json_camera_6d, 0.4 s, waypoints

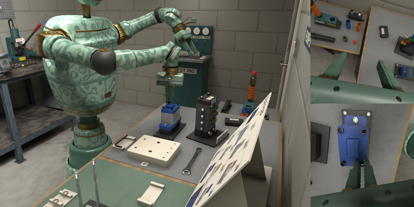R 63 -14 1098, 0 94 35, -98 -7 17, 9. L 195 -267 1293, 52 85 5, -44 31 -84, 67. Base. Camera 506, 0 -93 -35
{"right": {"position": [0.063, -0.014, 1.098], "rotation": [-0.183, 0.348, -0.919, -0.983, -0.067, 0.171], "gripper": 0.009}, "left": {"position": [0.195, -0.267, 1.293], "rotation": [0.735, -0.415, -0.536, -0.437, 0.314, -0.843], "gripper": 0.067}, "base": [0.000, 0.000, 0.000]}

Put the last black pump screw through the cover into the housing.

{"right": {"position": [0.063, -0.012, 1.099], "rotation": [-0.184, 0.348, -0.919, -0.983, -0.067, 0.172], "gripper": 0.024}, "left": {"position": [0.179, -0.248, 1.276], "rotation": [0.716, -0.401, -0.571, -0.484, 0.305, -0.820], "gripper": 0.036}, "base": [0.000, 0.000, 0.001]}
